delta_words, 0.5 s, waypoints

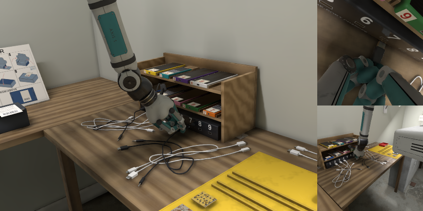R 36 441 958, 57 81 17, 26 2 -97, 5, tips 0 -6 144, -21 7 91, 7 10 147, 13 2 116, 10 -9 115. Base. Camera 459, -2 34 94, 100 7 0

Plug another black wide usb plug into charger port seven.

R right 3 down 1 away 2 tipaway 0 close 5t500507496i501500502m499497499r499495496l502503495 B500500500
